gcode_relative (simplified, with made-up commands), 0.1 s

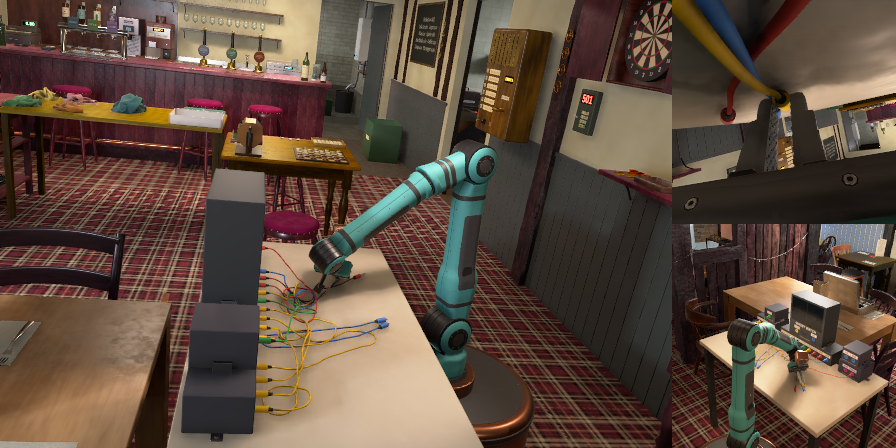R 453 -83 19, -44 -69 -58, 84 -53 0, 12. Camera 1056 1527 767, -32 -89 -32, -95 30 12

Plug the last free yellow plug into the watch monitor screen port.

G91 G1 X0.1 Y-2.1 Z11.9 A0.0 B0.0 C0.0 S0.1
